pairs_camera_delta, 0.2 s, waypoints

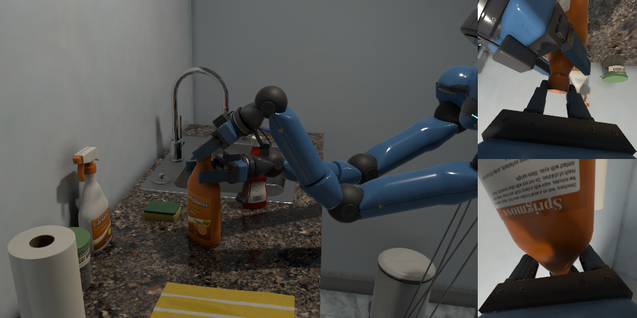R -107 32 1184, -88 8 -47, 47 34 -82, 71. L -89 -19 1173, -73 49 47, -33 35 -88, 38. Camera 681, 2 -93 -38

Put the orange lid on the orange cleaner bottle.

R: position x=-2 y=+15 z=+5 rotation rx=+0.7 ry=+0.1 rz=-0.7 grip=-10 | L: position x=-3 y=+5 z=+1 rotation rx=-0.4 ry=+9.0 rz=+3.1 grip=-10
